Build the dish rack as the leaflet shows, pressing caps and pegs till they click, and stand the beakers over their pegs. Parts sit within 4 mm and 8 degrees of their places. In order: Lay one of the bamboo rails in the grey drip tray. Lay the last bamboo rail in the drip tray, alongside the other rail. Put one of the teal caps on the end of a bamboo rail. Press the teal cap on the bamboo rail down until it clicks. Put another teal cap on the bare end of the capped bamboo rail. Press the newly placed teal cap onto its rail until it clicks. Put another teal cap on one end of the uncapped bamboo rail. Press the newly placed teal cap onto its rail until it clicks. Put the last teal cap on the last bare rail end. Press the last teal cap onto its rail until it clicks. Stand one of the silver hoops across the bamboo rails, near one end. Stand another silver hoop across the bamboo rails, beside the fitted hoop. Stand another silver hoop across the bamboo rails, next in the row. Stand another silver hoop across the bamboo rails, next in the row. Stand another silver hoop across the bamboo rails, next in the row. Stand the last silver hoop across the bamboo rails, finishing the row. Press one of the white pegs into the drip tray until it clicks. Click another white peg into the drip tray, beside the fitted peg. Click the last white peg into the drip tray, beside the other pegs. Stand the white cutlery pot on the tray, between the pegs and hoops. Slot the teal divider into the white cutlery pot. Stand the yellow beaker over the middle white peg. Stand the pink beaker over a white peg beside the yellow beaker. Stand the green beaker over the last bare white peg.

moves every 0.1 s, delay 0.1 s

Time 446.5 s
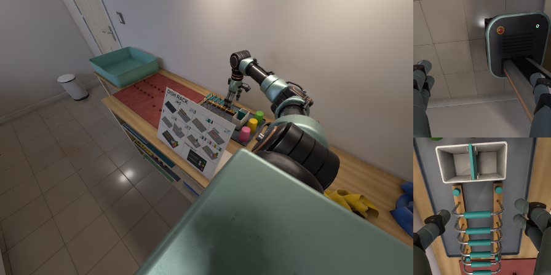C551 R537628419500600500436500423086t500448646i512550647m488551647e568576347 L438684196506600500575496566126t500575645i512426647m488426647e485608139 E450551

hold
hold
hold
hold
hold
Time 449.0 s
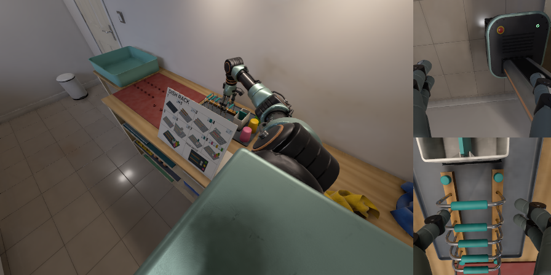C551 R532637423500600500437500422086t500448646i512551647m488551647e559585348 L439684196506600499575496566126t500575645i512426647m488426647e487608139 E450551

R502496497
R501494498
R500490498
R499486499
R500490499
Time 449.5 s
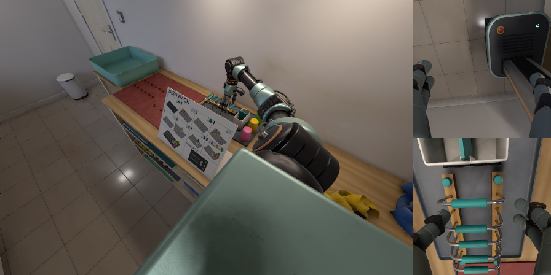C551 R533636422500600500437500422086t500448646i512551647m488551647e561584348 L439684196506600499575496566126t500575645i512426647m488426647e487608139 E450551

R500495499
hold
hold
R506499494
R511499490
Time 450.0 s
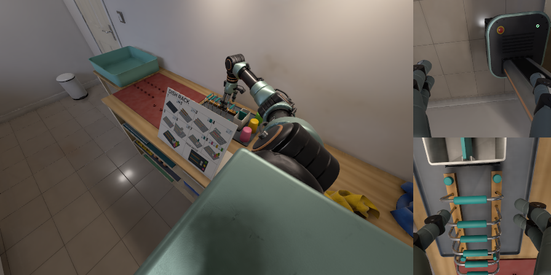C551 R533633422500600500437500422086t500448646i512551647m488551647e561583348 L439684196506600499575496566126t500575645i512426647m488426647e487608138 E450551

R513500488
R511501489
R506503493
R502505497
R499506499
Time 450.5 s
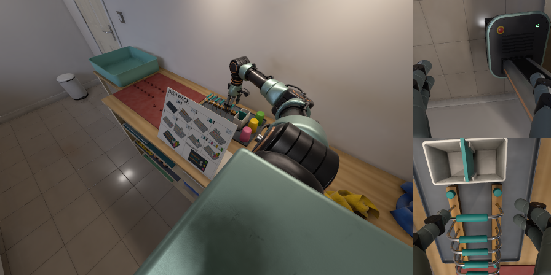C551 R538635418500600500437500422086t500448646i512551647m488551647e571578346 L439684196506600499575496566126t500575645i512426647m488426647e487608139 E450551

R499506499
R499503500
R498501500
R496500501
R495499502
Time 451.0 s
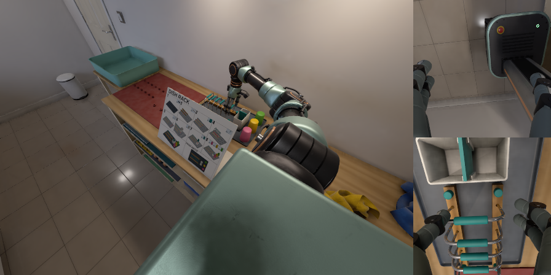C551 R537637418500600500437500422086t500448646i512551647m488551647e570580346 L439684196506600499575496566126t500575645i512426647m488426647e487608139 E450551

R495498503
R495499502
R496499502
R497498501
R498498500
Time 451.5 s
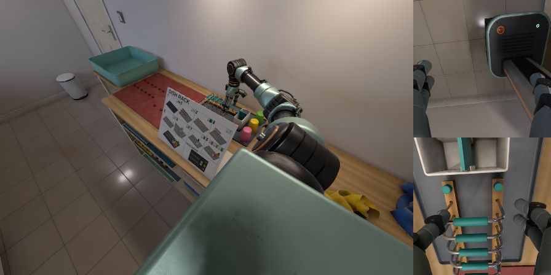C551 R535637420500600500437500422086t500448646i512551647m488551647e565583347 L439684196506600499575496566126t500575645i512426647m488426647e487608139 E450551

hold
hold
hold
R501496498
R502494497
R502490497
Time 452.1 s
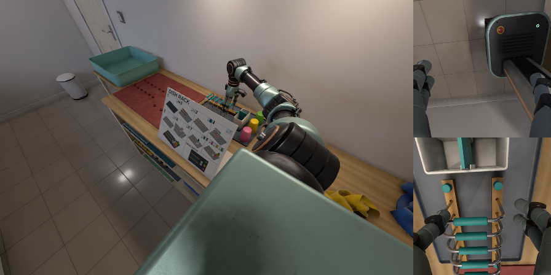C551 R535637420500600500437500422086t500448646i512551647m488551647e565583347 L439684196506600499575496566126t500575645i512426647m488426647e487608138 E450551

R500487498
R500486499
R500487499
R500491499
hold
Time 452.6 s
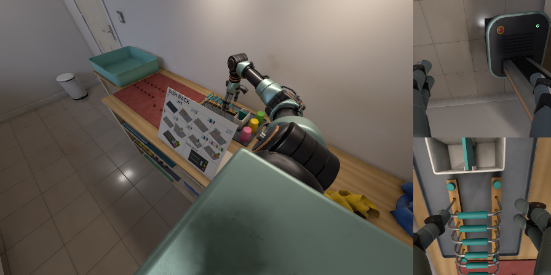C551 R535631420500600500437500422086t500448646i512551647m488551647e567580347 L439684196506600499575496566126t500575645i512426647m488426647e487608139 E450551

hold
hold
R500497498500503500500
R501495498500507500500
R502495499501512500500
R502495499501517500500
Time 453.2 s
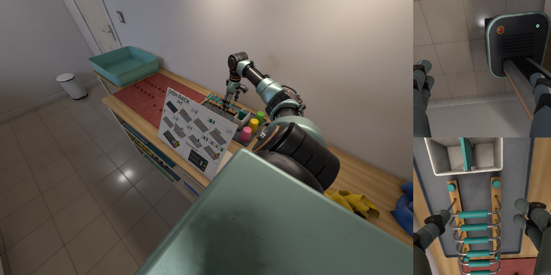C551 R535630420500600500434500425086t500448646i512551647m488551647e567580347 L439684196506600499575496566126t500575645i512426647m488426647e487608138 E450551

R502496499500519500500
R503497499500520500500
R503498500500519500500
R503497500500519500500
R502497499500519500500
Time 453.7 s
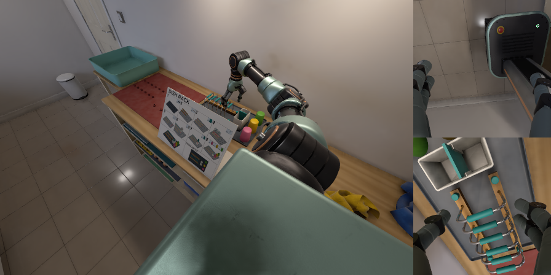C551 R537629420500600500412500452086t500448646i512551647m488551647e568578347 L439684196506600499575496566126t500575645i512426647m488426647e487608139 E450551

R503497499500520500500
R503498499500520500500
R503499499500520500500
R502499499500519500500
R502498499500519500500
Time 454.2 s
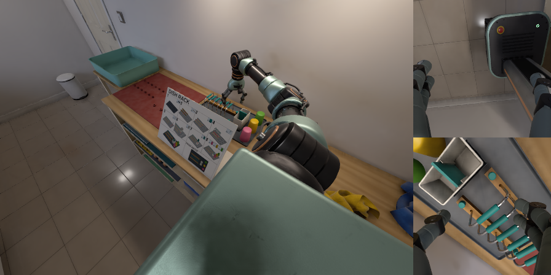C551 R538629420500600500401500486086t500448646i512551647m488551647e568578347 L439684196506600499575496566126t500575645i512426647m488426647e487608139 E450551

R503497499500520500500
R503498499501519500500
R503498499501519500500
R502498499500520500500
R502499499500520500500
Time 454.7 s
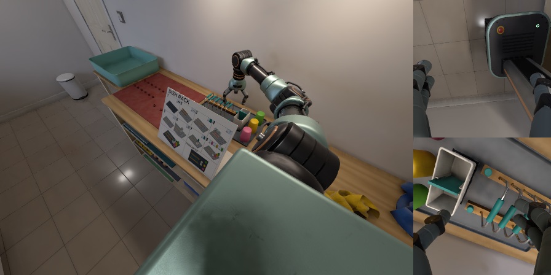C551 R540628421500600500402500521086t500448646i512551647m488551647e570576347 L439684196506600499575496566126t500575645i512426647m488426647e487608139 E450551

R502499500500519500500
R503498500500519500500
R502498499500519500500
R503498499501520500500
R503499499501520500500
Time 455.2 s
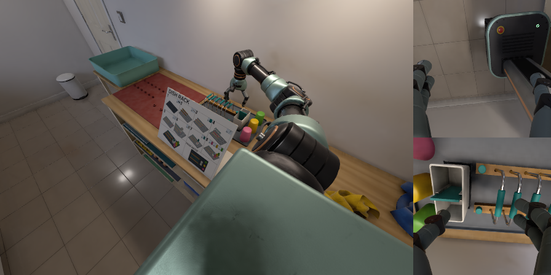C551 R541628421500600500415500552086t500448646i512551647m488551647e570576347 L439684196506600499575496566126t500575645i512426647m488426647e487608138 E450551

R503499499500519500500
R502498499500519500500
R502498500500519500500
R503498499500519500500
R503499499500520500500
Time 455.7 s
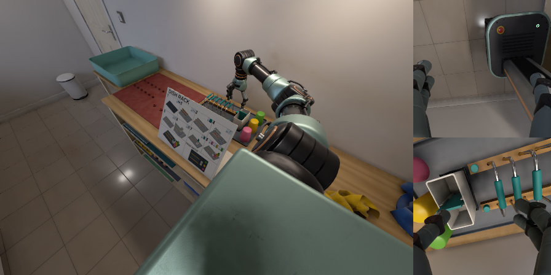C551 R542628421500600500441500581086t500448646i512551647m488551647e571575347 L439684196506600499575496566126t500575645i512426647m488426647e487608138 E450551

R503499499500520500500
R502499499500519501500
R503498500501519500500
R503498500501519500500
R503499499500520500500
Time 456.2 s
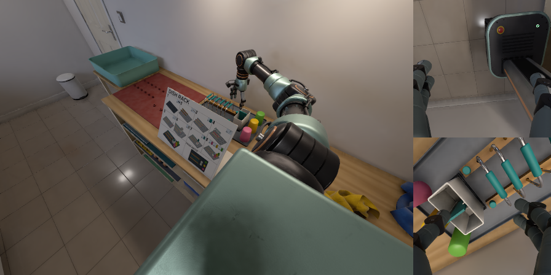C551 R544628422500600500474500597086t500448646i512551647m488551647e571574347 L439684196506600499575496566126t500575645i512426647m488426647e487608138 E450551

R503499499500520500500
R502499499500519500500
R502498499500519500500
R503498499500520500500
R503498499500519500500
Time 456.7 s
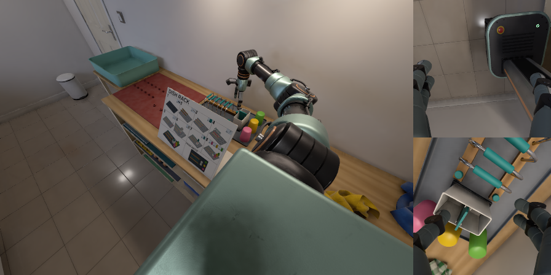C551 R545628422500600500511500599086t500448646i512551647m488551647e572574347 L439684196506600499575496566126t500575645i512426647m488426647e487608138 E450551

R503499499500520500500
R503499500500520500500
R503499500500519500500
R502499499500518500500
R502498499501517500500
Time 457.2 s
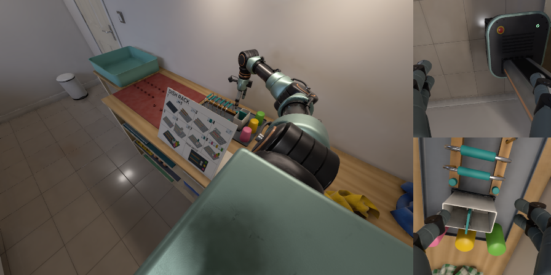C551 R547628422500600500545500589086t500448646i512551647m488551647e572573347 L439684196506600499575496566126t500575645i512426647m488426647e487608138 E450551

R502498499501514500500
R502498499500510500500
R500499499500505500500
hold
hold
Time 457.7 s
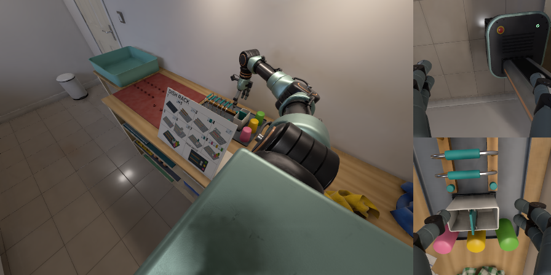C551 R548628422500600500563500577086t500448646i512551647m488551647e573572347 L439684196506600499575496566126t500575645i512426647m488426647e487608139 E450551

hold
B504500500
B517500501
B533500502
B544501503
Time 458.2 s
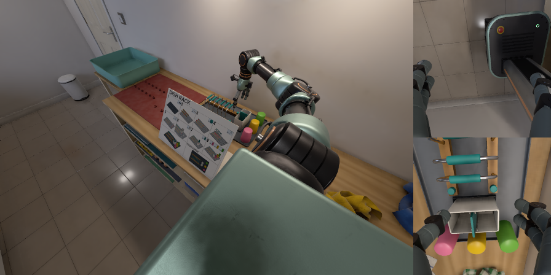C551 R547628423500600501564500577086t500448646i512551647m488551647e571572348 L439684197506600500575496566126t500575645i512426647m488426647e485608140 E450551

B545501503
B537501503
B521500502
hold
hold
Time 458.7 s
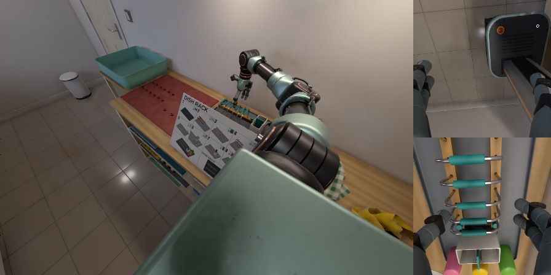C551 R549629421501600500564500577086t500448646i512551647m488551647e576572344 L441684195507600499575496566126t500575645i512426647m488426647e490608136 E450551

hold
hold
hold
hold
R500499499
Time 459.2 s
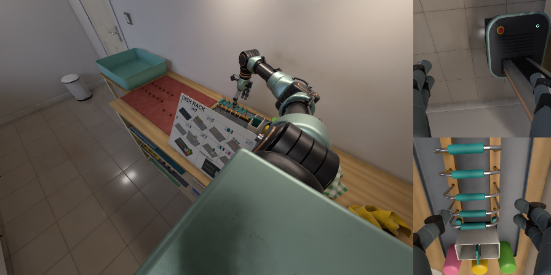C551 R548628422500600500564500577086t500448646i512551647m488551647e573572346 L439684196506600499575496566126t500575645i512426647m488426647e487608138 E450551

hold
hold
hold
R499500499
R499502498
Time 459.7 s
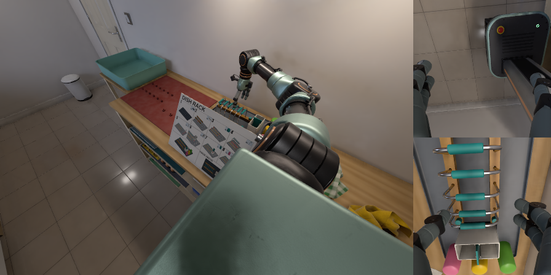C551 R548628422500600500564500577086t500448646i512551647m488551647e573572347 L439684196506600500575496566126t500575645i512426647m488426647e487608139 E450551

R500505498
R501505498500501500500
R500503498
R500500499500500500500
R499499499
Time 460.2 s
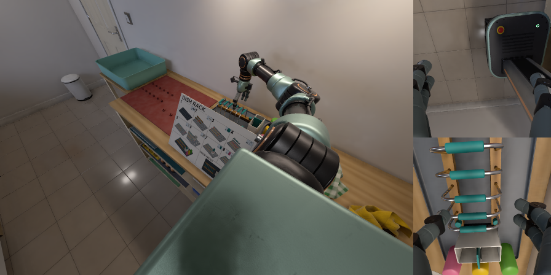C551 R548631422500600500564500577086t500448646i512551647m488551647e573573346 L439684196506600499575496566126t500575645i512426647m488426647e487608138 E450551

hold
hold
hold
R496501503
R491504507
R488506508
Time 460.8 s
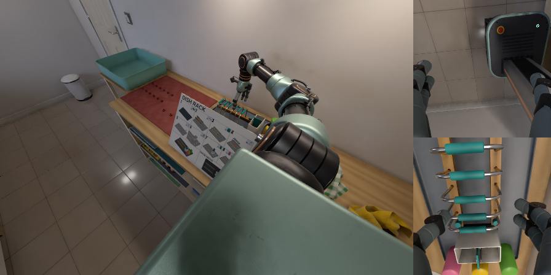C551 R547631423500600500564500577086t500448646i512551647m488551647e571575347 L439684196506600499575496566126t500575645i512426647m488426647e487608139 E450551

R489507507
R493507504
R498507500
R501507498
R502506498
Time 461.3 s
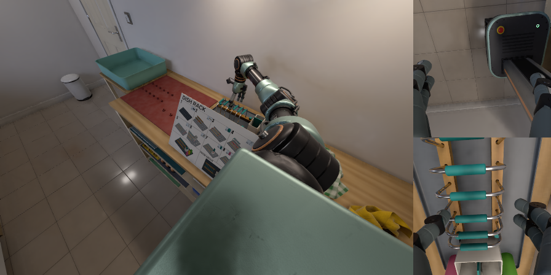C551 R543635426500600500564500577086t500448646i512551647m488551647e563581349 L439684196506600499575496566126t500575645i512426647m488426647e487608138 E450551

R502502497
R502499496
R502496497
R501494498
R500490499
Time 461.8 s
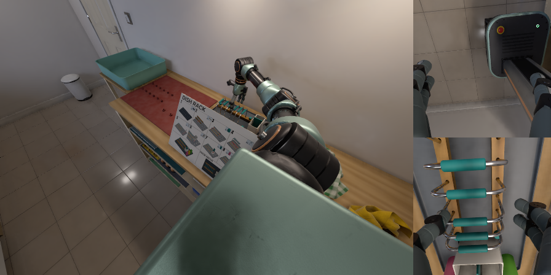C551 R544637425500600500564500577086t500448646i512551647m488551647e564581348 L439684196506600499575496566126t500575645i512426647m488426647e487608138 E450551

R500487499
R500489499
hold
hold
hold
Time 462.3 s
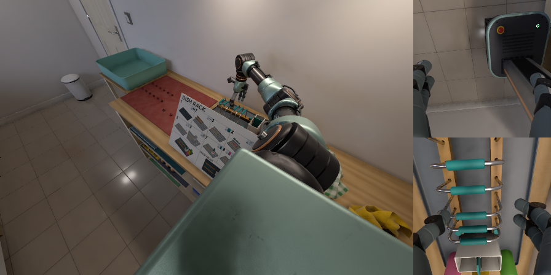C551 R544633425500600500564500577086t500448646i512551647m488551647e565579348 L439684196506600499575496566126t500575645i512426647m488426647e487608138 E450551

R505499494
R510499490
R513500489
R511501490
R506503493
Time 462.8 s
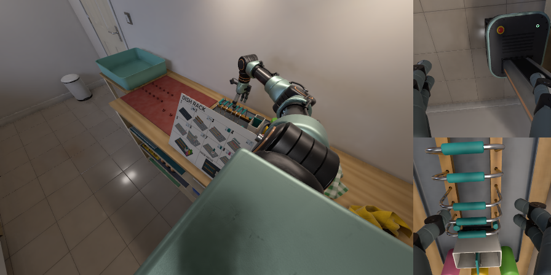C551 R548634422500600500564500577086t500448646i512551647m488551647e572575346 L439684196506600499575496566126t500575645i512426647m488426647e487608139 E450551

R501505496
R499505499
R499505499
R499504500
R498502500
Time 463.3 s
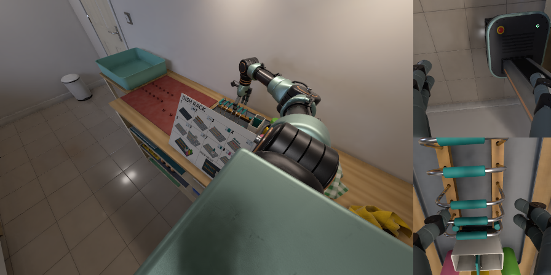C551 R549637421500600500564500577086t500448646i512551647m488551647e574574345 L439684196506600499575496566126t500575645i512426647m488426647e487608138 E450551

R497500501
R496499502
R495499502
R496499502
R496499502
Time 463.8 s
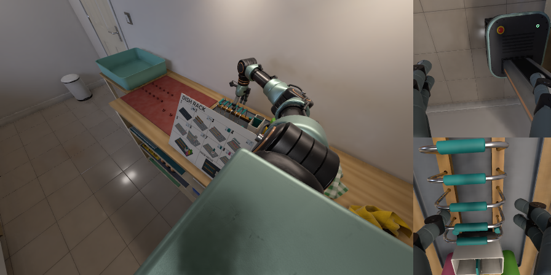C551 R547637422500600500564500577086t500448646i512551647m488551647e571577346 L439684196506600499575496566126t500575645i512426647m488426647e487608138 E450551

R497498502
hold
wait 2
R499499499
R499499500
R499499500
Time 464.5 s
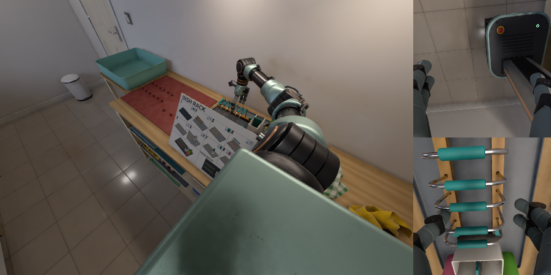C551 R546637423500600500564500577086t500448646i512551647m488551647e568579347 L439684196506600499575496566126t500575645i512426647m488426647e487608138 E450551

hold
hold
hold
R501496498
R502494497
R501490497
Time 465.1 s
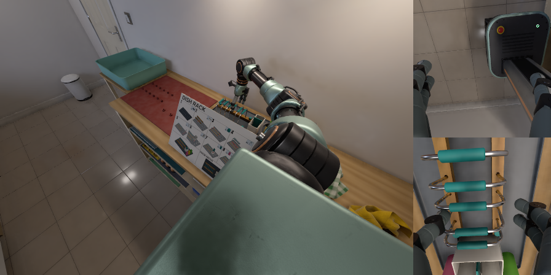C551 R546637424500600500564500577086t500448646i512551647m488551647e568579347 L439684196506600499575496566126t500575645i512426647m488426647e487608138 E450551

R500487498
R500485499
R500486499
hold
R500497498
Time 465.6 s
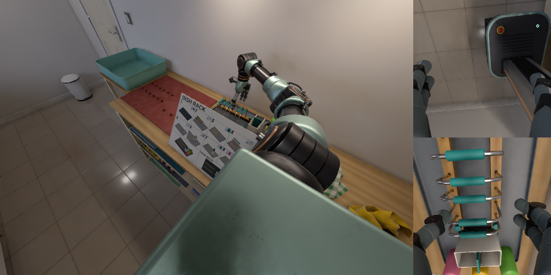C551 R546631423500600500564500577086t500448646i512551647m488551647e570576347 L439684196506600499575496566126t500575645i512426647m488426647e487608138 E450551

hold
hold
R497494497
R494490495
R492491494
R491495493
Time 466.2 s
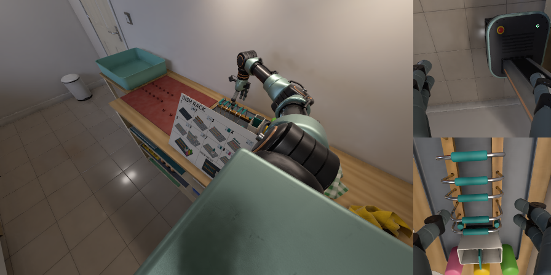C551 R545629422500600500564500577086t500448646i512551647m488551647e571575347 L439684196506600499575496566126t500575645i512426647m488426647e487608138 E450551

hold
R498499498
hold
hold
B501500500
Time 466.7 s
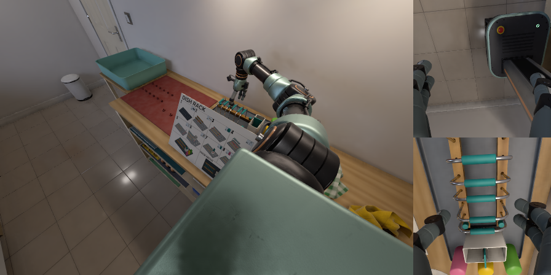C551 R543628421500600500564500577086t500448646i512551647m488551647e571574347 L439684196506600499575496566126t500575645i512426647m488426647e487608139 E450551

B510497500
B523493500
B533491500
B534491500
B525493500
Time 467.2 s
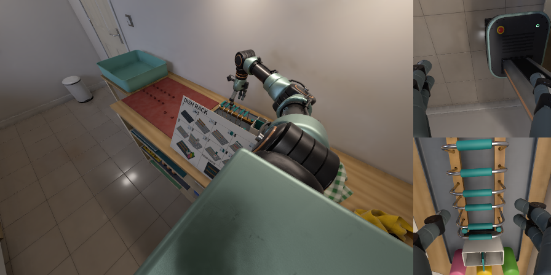C551 R542628422500600501564500577086t500448646i512551647m488551647e570575349 L439684197506600500575496566126t500575645i512426647m488426647e486608140 E450551

hold
hold
hold
hold
hold
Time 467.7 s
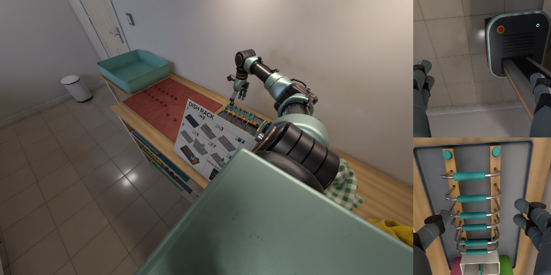C551 R543628421500600501564500577086t500448646i512551647m488551647e572574348 L440684196506600500575496566126t500575645i512426647m488426647e487608139 E450551

hold
hold
hold
R501497496
hold
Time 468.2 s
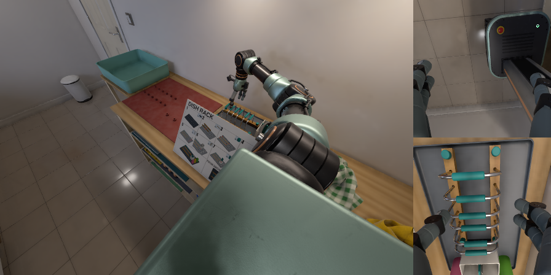C551 R543629421500600500564500577086t500448646i512551647m488551647e571574346 L439684196506600499575496566126t500575645i512426647m488426647e487608138 E450551

hold
R500504500
R500508499
R500506498
hold
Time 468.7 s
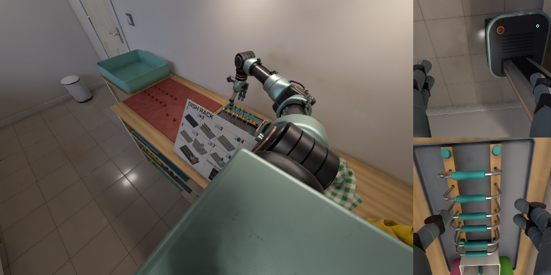C551 R543630421500600500564500577086t500448646i512551647m488551647e571575347 L439684196506600499575496566126t500575645i512426647m488426647e487608138 E450551

hold
R495501504
R491504508
R488507509
R490507507
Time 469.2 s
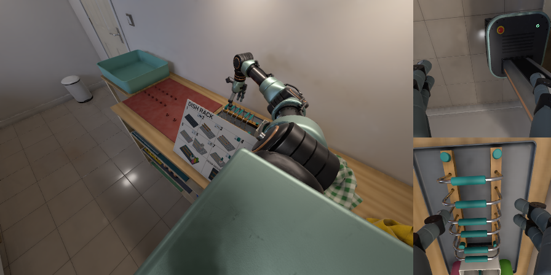C551 R541632423500600500564500577086t500448646i512551647m488551647e567579348 L439684196506600499575496566126t500575645i512426647m488426647e487608139 E450551

R494507503
R498507500
R500507498
R501505498
R503502497
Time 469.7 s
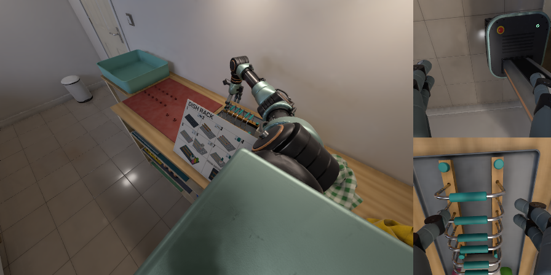C551 R538637425500600500564500577086t500448646i512551647m488551647e561583349 L439684196506600499575496566126t500575645i512426647m488426647e487608139 E450551

R504499496
R503496497
R501494498
R499490499
R499487499
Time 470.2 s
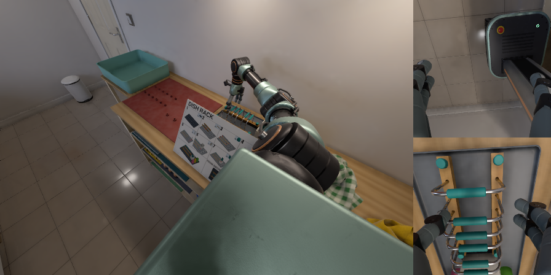C551 R540637424500600500564500577086t500448646i512551647m488551647e563582348 L439684196506600499575496566126t500575645i512426647m488426647e487608139 E450551

R500489499
hold
hold
hold
hold
hold
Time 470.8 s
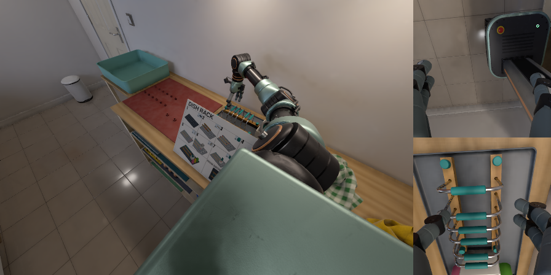C551 R539633424500600500564500577086t500448646i512551647m488551647e563581349 L439684196506600499575496566126t500575645i512426647m488426647e487608139 E450551

hold
R501499498
hold
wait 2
R505499495
R510500491
